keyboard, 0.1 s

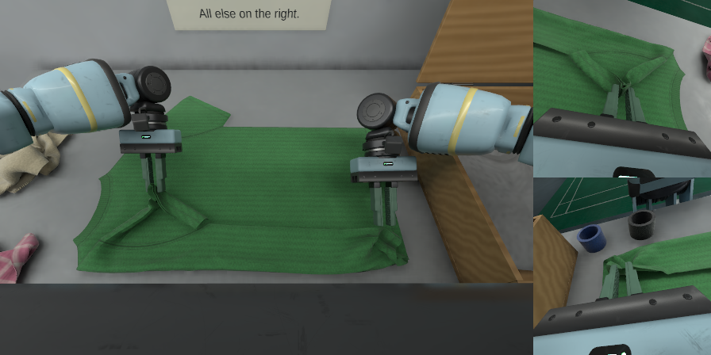R 230 447 191, 2 50 -87, -100 0 -2, 13. L -242 461 274, 0 68 -74, -100 -1 -1, 13. Base. Head 0 57. Camera 508, 0 84 54, 100 0 0

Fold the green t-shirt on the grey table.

R> f1 w8 L> f1 w8
